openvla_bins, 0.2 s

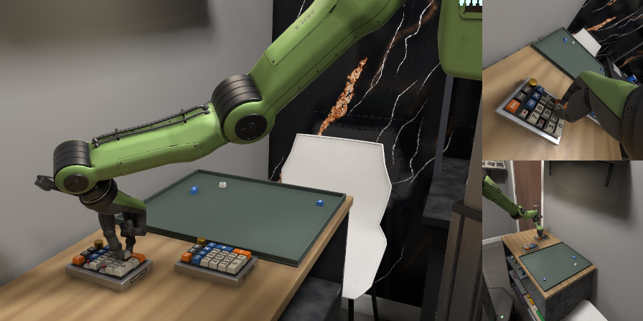R -223 170 927, 5 96 26, 44 -26 86, 2, tips 15 35 125, 15 61 125, 6 44 67, -10 41 59. Base. Camera 500, 1 -95 -31

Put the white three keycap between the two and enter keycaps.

128 129 129 128 129 129 1 128 128 128 128 128 128 128 128 128 128 128 128 128 128 128
